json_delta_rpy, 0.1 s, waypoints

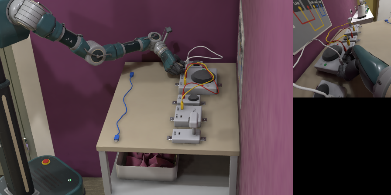R 619 -518 845, 48 -67 -57, -79 -61 5, 10, tips 18 29 107, 17 65 108, 7 43 73, -10 41 64, -22 40 58. Base. Camera -860 -1865 1981, 56 63 -54, 72 -70 -6

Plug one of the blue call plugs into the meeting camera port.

{"arm": {"position": {"x": -56.9, "y": 6.2, "z": 16.5}, "rotation": {"roll": 1.8, "pitch": 9.8, "yaw": 7.3}, "grip": 0.12, "thumb": {"thumb_x": -0.6, "thumb_y": -2.4, "thumb_z": 0.0}, "index": {"index_x": -0.5, "index_y": 2.3, "index_z": -0.5}, "middle": {"middle_x": -1.0, "middle_y": -0.1, "middle_z": 0.6}, "ring": {"ring_x": 0.0, "ring_y": -0.4, "ring_z": 0.5}, "little": {"little_x": 0.9, "little_y": -0.6, "little_z": 1.6}}, "base": {"forward": 0.0, "left": -0.1, "turn_left": 0.0}}
